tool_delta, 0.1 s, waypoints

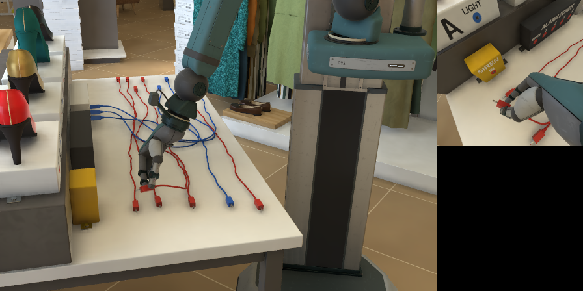R -142 558 1037, -5 67 -74, -59 58 56, 1, tips 16 35 124, 16 58 126, 7 44 64. Base. Camera 628, 1 41 91, 100 -2 0

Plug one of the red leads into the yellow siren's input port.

R510522494497511523499t501508498i501493498m500500500 B500500500
